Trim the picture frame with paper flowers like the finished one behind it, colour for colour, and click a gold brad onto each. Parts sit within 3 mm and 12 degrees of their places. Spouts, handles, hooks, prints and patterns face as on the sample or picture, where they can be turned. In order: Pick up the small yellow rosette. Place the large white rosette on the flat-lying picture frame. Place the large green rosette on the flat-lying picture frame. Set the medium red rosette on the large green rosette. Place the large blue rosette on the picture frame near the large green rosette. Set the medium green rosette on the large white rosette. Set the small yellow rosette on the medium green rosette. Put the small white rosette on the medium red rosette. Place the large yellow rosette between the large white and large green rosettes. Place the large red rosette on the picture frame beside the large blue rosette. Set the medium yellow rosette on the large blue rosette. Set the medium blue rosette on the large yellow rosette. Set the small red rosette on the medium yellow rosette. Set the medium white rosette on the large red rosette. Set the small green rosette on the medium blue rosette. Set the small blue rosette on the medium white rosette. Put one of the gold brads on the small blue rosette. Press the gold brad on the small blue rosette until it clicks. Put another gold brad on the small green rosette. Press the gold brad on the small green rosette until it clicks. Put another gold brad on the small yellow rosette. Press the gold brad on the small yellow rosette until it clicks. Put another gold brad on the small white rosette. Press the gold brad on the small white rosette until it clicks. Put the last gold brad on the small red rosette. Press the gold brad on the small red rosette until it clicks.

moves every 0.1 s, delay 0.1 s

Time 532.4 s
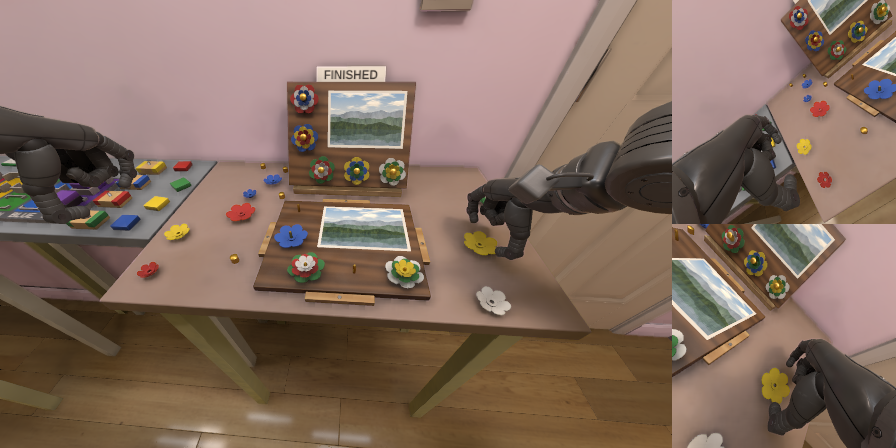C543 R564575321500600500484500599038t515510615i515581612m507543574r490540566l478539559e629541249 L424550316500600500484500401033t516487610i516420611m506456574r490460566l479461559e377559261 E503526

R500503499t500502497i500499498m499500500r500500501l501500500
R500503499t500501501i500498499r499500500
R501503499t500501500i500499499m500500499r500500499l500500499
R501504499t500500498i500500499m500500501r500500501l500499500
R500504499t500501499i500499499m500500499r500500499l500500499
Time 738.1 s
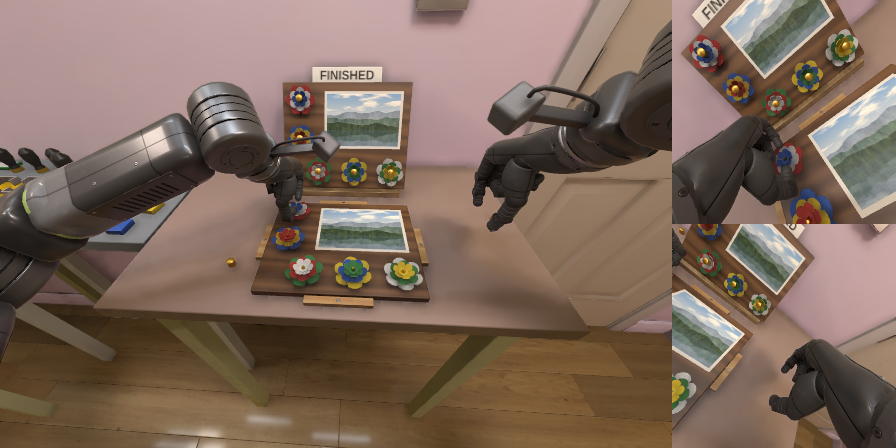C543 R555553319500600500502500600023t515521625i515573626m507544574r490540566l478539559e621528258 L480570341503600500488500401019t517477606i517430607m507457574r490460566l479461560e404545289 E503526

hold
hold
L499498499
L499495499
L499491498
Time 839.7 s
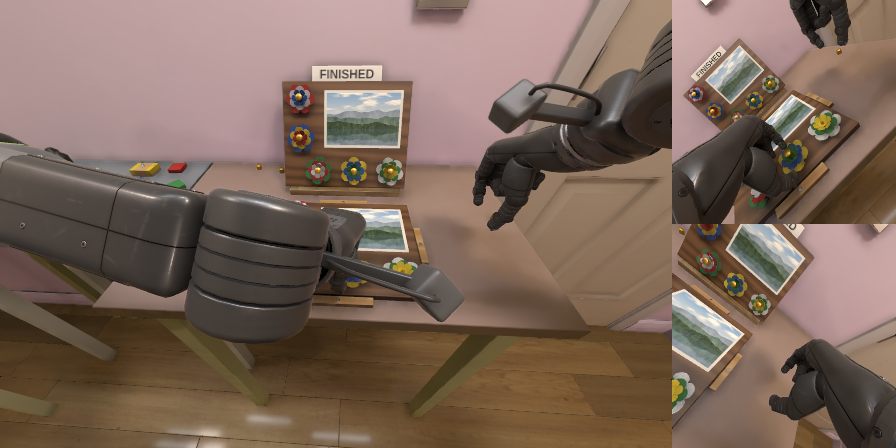C543 R555553319500600500502500600023t515521625i515573626m507544574r490540566l478539559e621528258 L503567304505599515470515406023t515480624i515427626m506456574r490460566l478461560e415521290 E503526

hold
hold
hold
Lt499499500
hold
hold
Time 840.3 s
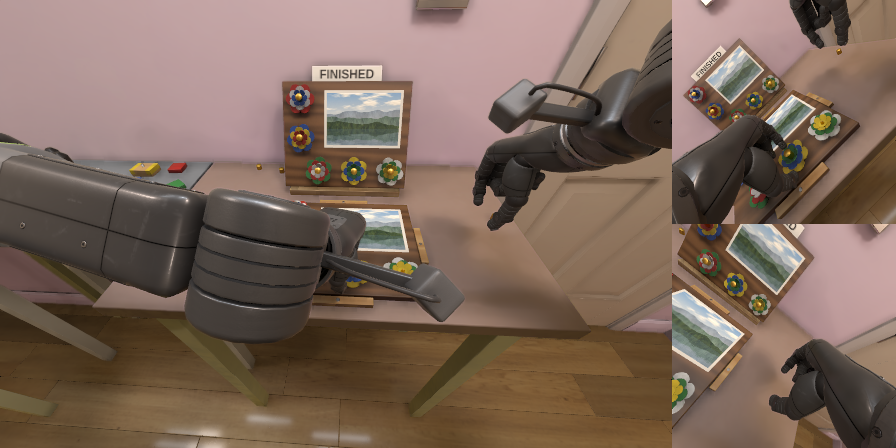C543 R555553319500600500502500600023t515521625i515573626m507544574r490540566l478539559e621528258 L503567304505599515470515406023t515480624i515427626m506456574r490460566l478461560e415521290 E503526

Lt499501500i500499500
L499498500t500502500
L500497500499501501500
L501496500498501501500t501497500i500504500
L502494500496502502500i500504499m500500499l501500499
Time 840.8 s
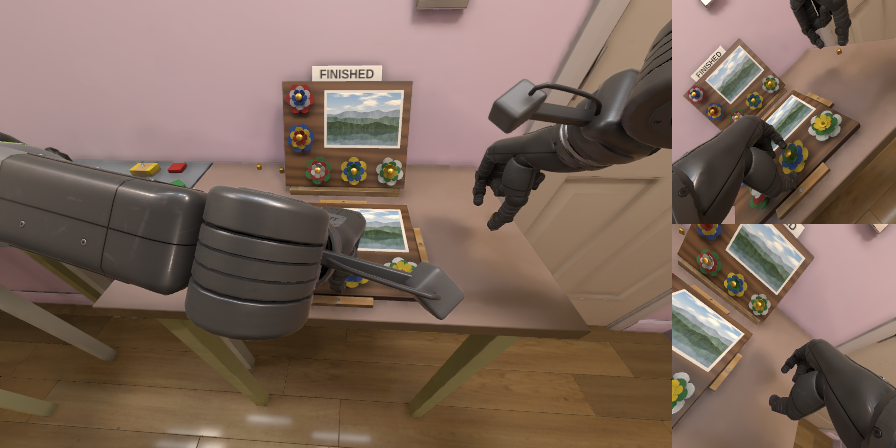C543 R555553319500600500502500600023t515521625i515573626m507544574r490540566l478539559e621528258 L503566304504599514469514406025t514481624i515426626m506456574r490460566l478461560e415520290 E503526

L502493500494503502500i500504499m500500498r500500498l501500498
L503495501493504502500t500497500i500502500m499500500r501500500l501500500
L503497501493504502500i500502500m499500500r501500500l500500499
L502498500495502502500i500502500m500500499r500500499
L501499499497501501500t500499500i500501500m500500501r500500501l500500501
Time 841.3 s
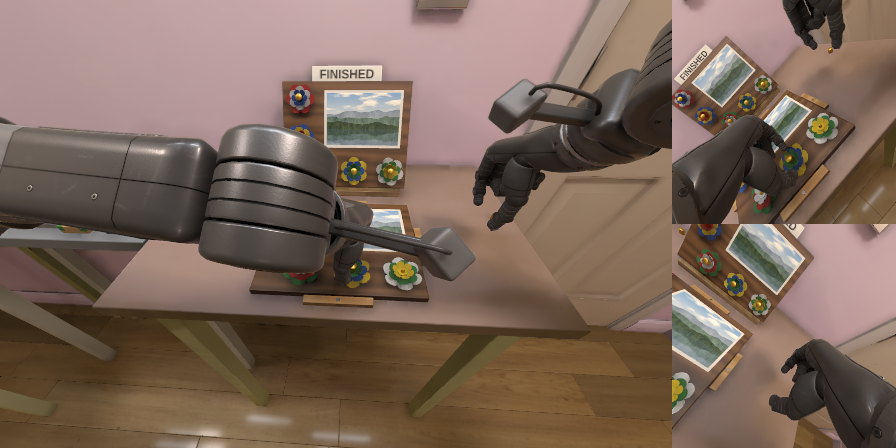C543 R555553319500600500502500600023t515521625i515573626m507544574r490540566l478539559e621528258 L505565304501600503464503407018t515476624i515431625m506456573r491460565l479461559e416520290 E503526

L500500499l500500501
Lr500500501
L499500499500500500500
L499500499
hold
L499500499
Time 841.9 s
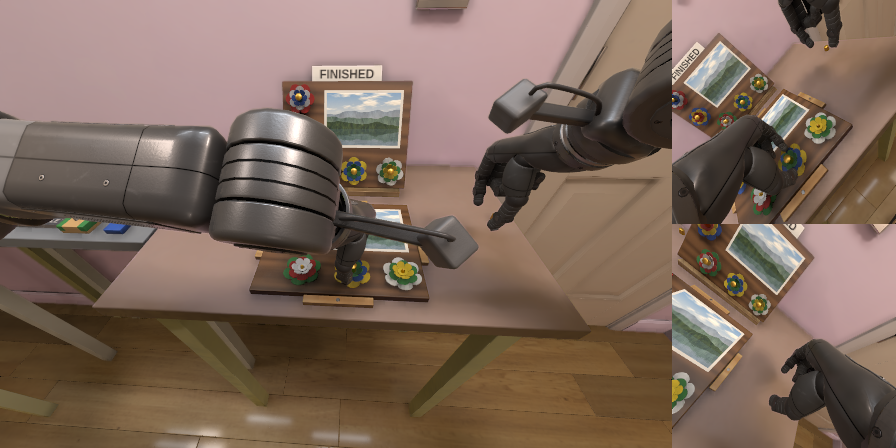C543 R555553319500600500502500600023t515521625i515573626m507544574r490540566l478539559e621528258 L505565304500600501463501407017t515476624i515431625m506457574r490460566l479461560e417521290 E503526

hold
hold
hold
L500499500500496500500t500499500i500502500
L500498500500493500500t500497499m500500499r500500499l500500499
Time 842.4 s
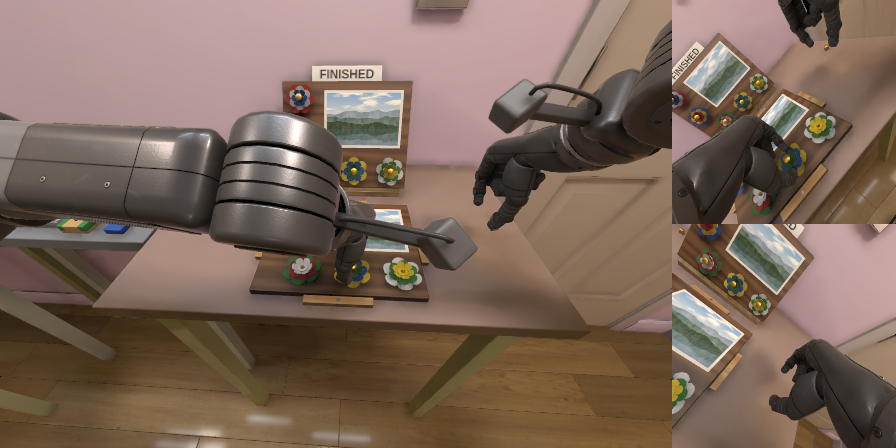C543 R555553319500600500502500600023t515521625i515573626m507544574r490540566l478539559e621528258 L505565304500600501465501406017t515476624i516431625m506457574r490460566l479461560e417521290 E503526

Lt500498500m501500500r499500500l501500500
L499499499500498500500t500498500i500502500
Lt500498500m500500499r500500499l500500499
Lt500498500i500503500m500500498r500500498l500500498
L499499499500504500500t500499500i500501500m499500501r500500501l500500501
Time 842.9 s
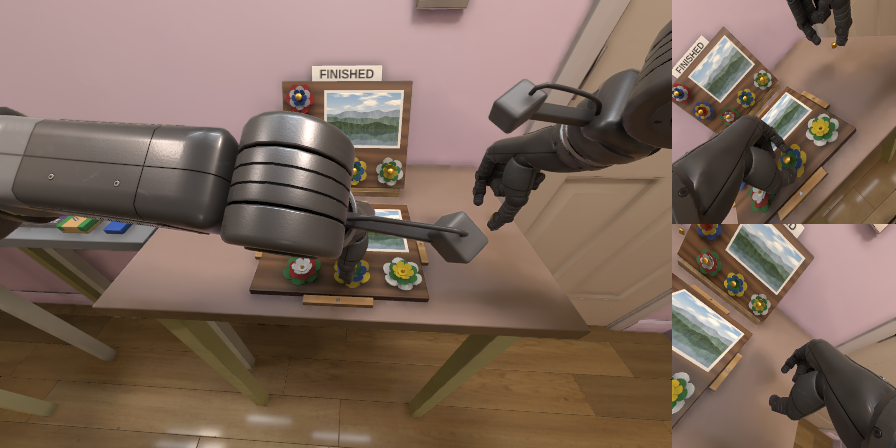C543 R555553319500600500502500600023t515521625i515573626m507544574r490540566l478539559e621528258 L505565304500600501469501405013t515473624i516433626m507457573r490460565l479461558e418520291 E503526

L499499499500508500500t500498499i500503499m499500500r501500500l501500500
L499499500500511500500m500500499r500500499l500500499
L499499499501513499500m500500498e489505497
L499499499500513499500t500498500m500500498r500500498
L499499499500511500500
